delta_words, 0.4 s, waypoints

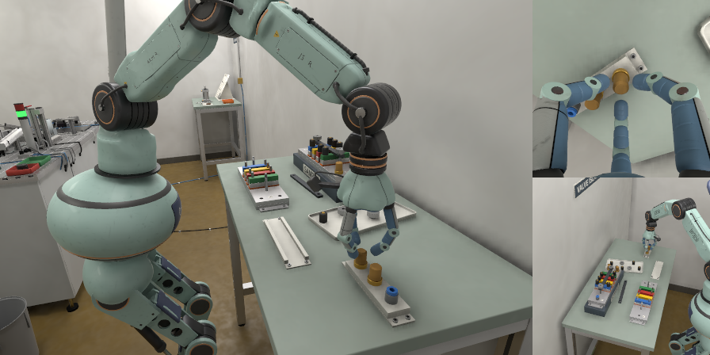R 162 330 498, 0 100 1, 77 -1 63, 31, tips 0 -24 147, 21 12 146, -20 11 147. Base. Camera 390, -2 35 94, 100 4 0

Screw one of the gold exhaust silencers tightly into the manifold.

R down 8 tipaway 0 open 1t500501500i500500500m500500500 B500500500
